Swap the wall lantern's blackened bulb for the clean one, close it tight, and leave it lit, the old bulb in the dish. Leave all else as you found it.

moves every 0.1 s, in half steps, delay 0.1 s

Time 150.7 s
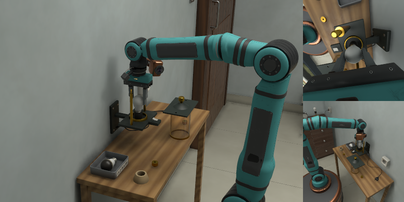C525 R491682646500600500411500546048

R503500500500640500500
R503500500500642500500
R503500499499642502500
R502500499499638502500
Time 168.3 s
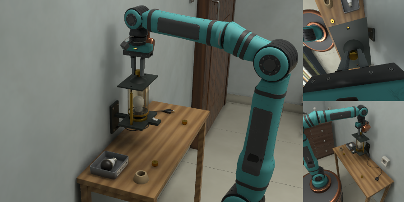C525 R491651646500600500407500537025

R501512497
R502518499
R501522497
R502520499
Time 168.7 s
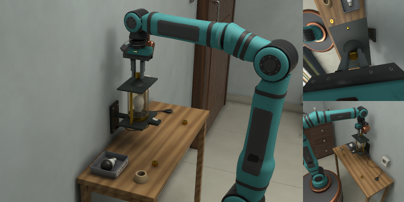C525 R490654645500600500407500537025

R502512499
R504504499
hold
hold
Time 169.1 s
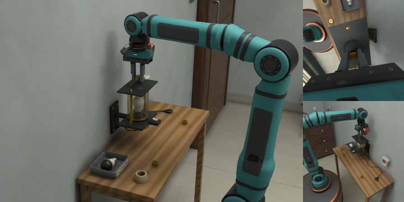C525 R490657646500600500407500537025

R501500497500502500520
hold
hold
hold
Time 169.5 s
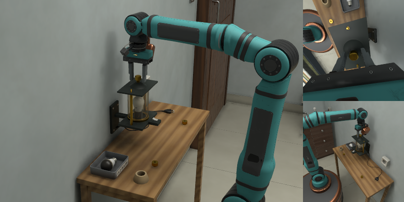C525 R490657645500600500407500538045

hold
hold
R504474498
R503456497500494500500
R507454484500466500500
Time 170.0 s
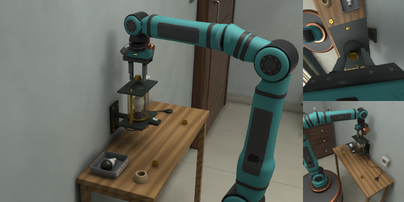C525 R490655645500600500407500538045

R511472468500434500500
R519498434500404500500
R529520405500390500500
R536540380500378502500
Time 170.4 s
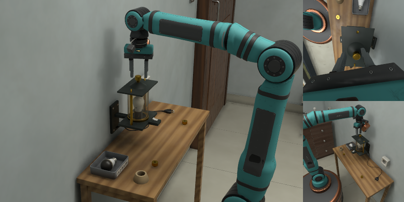C525 R492652639500600500400500501045

R542556371500372500500
R543572375500368500500
R543586385500366500500
R541600404499366502500
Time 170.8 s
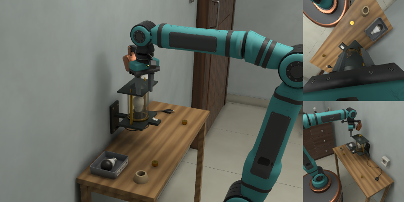C525 R498661619501600501425501434045

R539612421499366501500
R536626440498366501500
R533638456499372498500
R528648471498404500500
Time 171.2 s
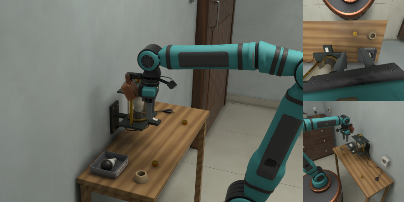C525 R504680606500600501493501400045

R522652481498442500500
R518650491
R514640495
R509614498
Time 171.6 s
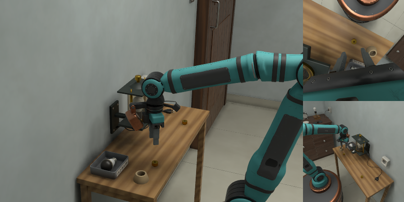C525 R508706603500600500528500404045

R505582497
R502546499
hold
hold
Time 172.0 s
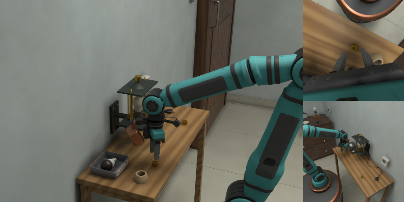C525 R508720602500600500527500404045

hold
hold
R504520499
R507542498
R506556500
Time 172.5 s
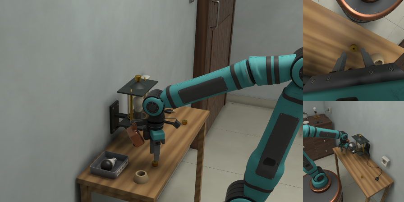C525 R509721602500600500527500404045

R504552499
R502532501
R502516499
hold
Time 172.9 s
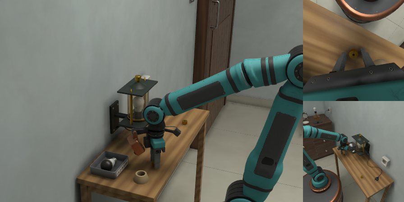C525 R509729602500600500527500404045

hold
hold
R502498501500500500460
R502498501500500500460
R502498501500500500466
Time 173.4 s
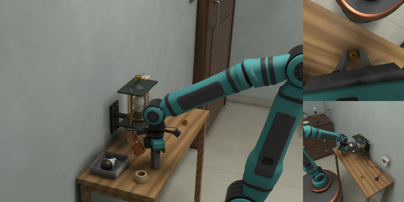C525 R509730602500600500527500404025

hold
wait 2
R500466500500486500500
R498430501500470500500
R489388503502444501500
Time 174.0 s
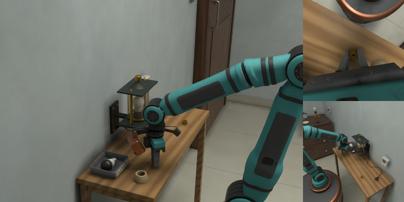C525 R509728602500600500531500405024

R482364504500422500500
R468350503500408500500
R460344504500402500500
R454344506500402500500
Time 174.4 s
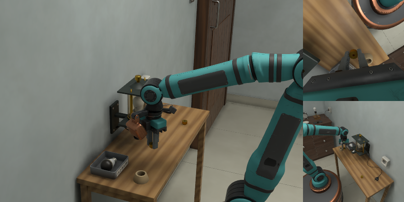C525 R505706603500600500568500427024

R450346511500400500500
R448350519499400498500
R447356529501400497500
R449366544501400497500
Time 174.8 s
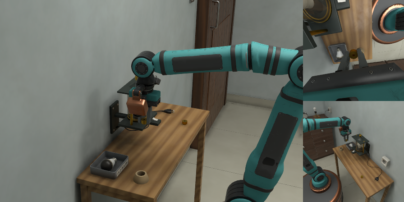C525 R497680605500600500597500476024

R451378559502400500500
R456394577500400500500
R461408590500400500500
R468432595500406500500
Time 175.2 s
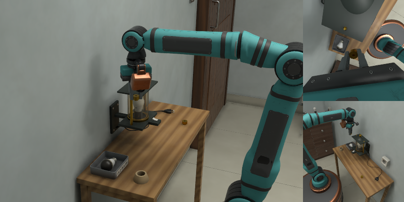C525 R489661615500600500594500533024

R475454587502412501500
R485484563503426499500
R492506539503442500500
R497512517501464499500
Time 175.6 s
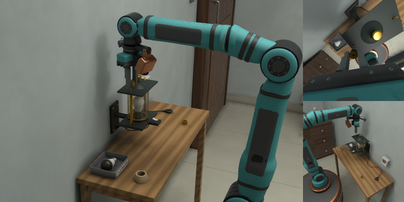C525 R485654628500600500568500573024

R501508504500482500500
hold
hold
hold
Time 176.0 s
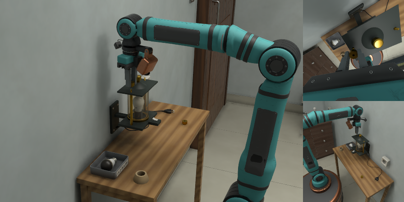C525 R484655629500600500559500581024

R501504502
R501512502
R500514500
R502514499
R502512499
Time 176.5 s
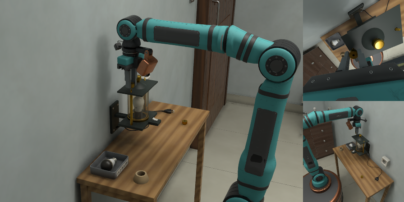C525 R484657630500600500559500581024

R502514499
R502516499
R502514499
hold
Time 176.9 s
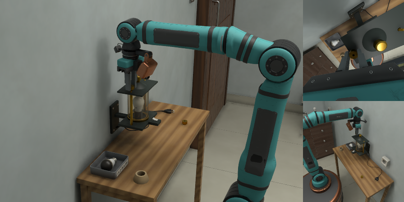C525 R484660630500600500559500581024

R503502500
hold
hold
R503502500500544500500
R503502500500588500500
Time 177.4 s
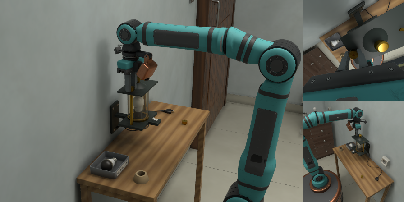C525 R484661630500600500559500581024

R503502500500626500500
R501502501500638500500
R502502501500640500500
R502502501500640500500
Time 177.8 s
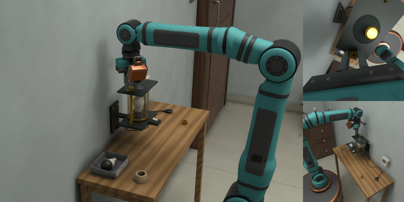C525 R484661630500600500597500526024

R502502500502640500500
R502502500500640500500
R502502501500642500500
R503502501500642500500
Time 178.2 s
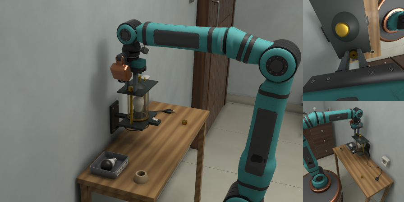C525 R484661630500600500586500449024

R503502500500642500500
R503502500501640501500
R502502501502640501500
R502502501500640500500
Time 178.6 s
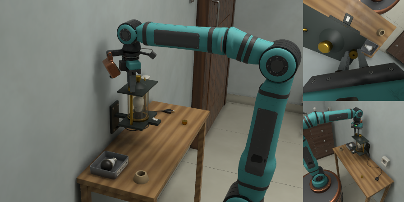C525 R484661629500600500523500403024

R502502500500640500500
R502502500500640500500
R502502501500642500500
R503502501500642500500
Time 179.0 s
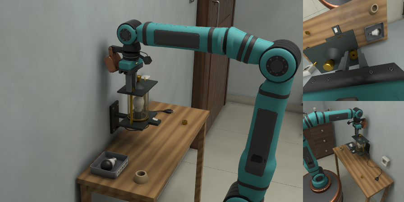C525 R484661629500600500446500416024

R503502500500642500500
R502502501500640500500
R502502501500640500500
R502502501500640500500
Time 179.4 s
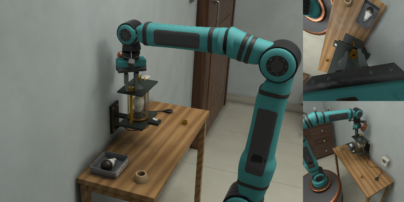C525 R484661629500600500402500480024

R502502500500642500500
R502502500500642500500
R503502501500640500500
R503502501500640500500
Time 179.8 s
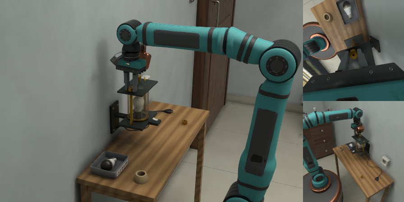C525 R484661629500600500418500557024

R503502500500640500500
R502502501500642500500
R502502501500640500500
R502502501500612500500
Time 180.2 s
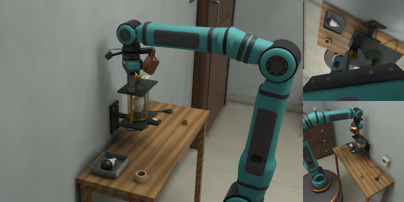C525 R484661629500600500484500599024

R502502500500570500500
hold
hold
hold
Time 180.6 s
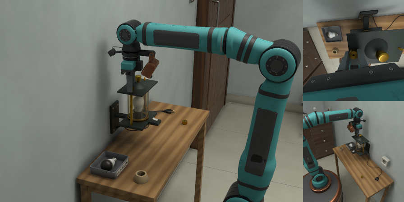C525 R484661630500600500524500597024

hold
R502502500500454500510
R502502500500408500500
R502500500500372500500
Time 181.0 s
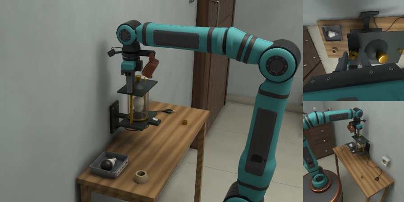C525 R484661630500600500513500599034

R504496500500360500500
R502496498502358500500
R503496499502356501500
R501498498500358500500
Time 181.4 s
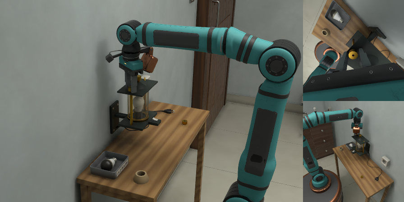C525 R484661630500600500438500579034

R503498500500358500500
R502498499500358500500
R504496498500356500500
R502496500500356500500
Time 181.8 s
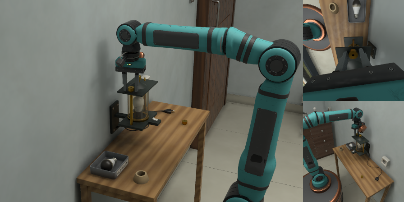C525 R484661630500600500400500508034

R502496500500356500500
R502498500500356500500
R503498499500358500500
R503498500500358500500
